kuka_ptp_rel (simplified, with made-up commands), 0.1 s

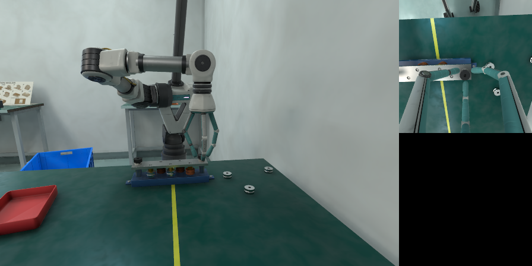R joints 133 32 -100 103 110 -88 25, 661 -82 87, 0 0 -100, 72 70 0, 35, tips 0 -24 200, 21 11 200, -21 12 199. Torso joints 119. Base. Camera 1295 -349 329, -90 37 -24, 38 93 0

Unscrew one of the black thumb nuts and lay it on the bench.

PTP_REL {A1 1.15, A2 -0.47, A3 -1.55, A4 -0.18, A5 0.85, A6 1.04, A7 12.34}
GRIP(34.7)
